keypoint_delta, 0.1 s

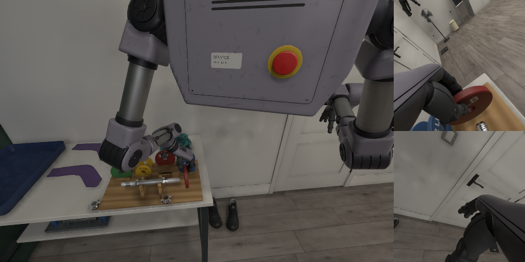R 615 443 785, 0 100 0, 31 0 95, 96, tips 15 -12 123, 26 105 124, 5 106 125, -16 106 122, -40 102 103. L -72 640 700, -5 100 0, -99 -5 -9, 11, tips 15 -34 124, 22 -60 125, 5 -60 125, -12 -58 122, -30 -56 110. Base. Camera 1590, -1 51 86, 100 2 0

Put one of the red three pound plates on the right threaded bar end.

R500500500499500501499500501 L496512499510501504488499499t503466484i498520491m500510496r501506498l500499500 B500500500
